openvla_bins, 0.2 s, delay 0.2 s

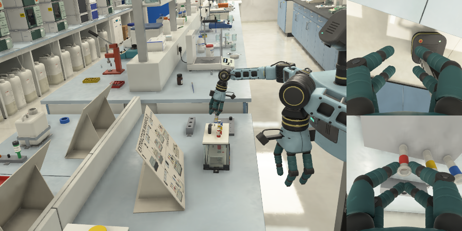R 224 -15 1832, -23 91 35, 11 38 -92, 8, tips 19 -12 130, 19 12 131, -19 5 128, -19 -5 128. L 295 148 828, 8 92 39, -11 -38 92, 30, tips 19 23 131, 19 -23 131, -19 -23 131, -19 23 131. Base. Camera 798, -7 -92 -39

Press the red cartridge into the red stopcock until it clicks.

125 105 108 128 127 128 0 128 128 128 128 128 128 128 128 128 128 128 128 128 128 128 128 128 128 69 128 128 128 128 128 128 128 128 128 128 128 128 128 128 128
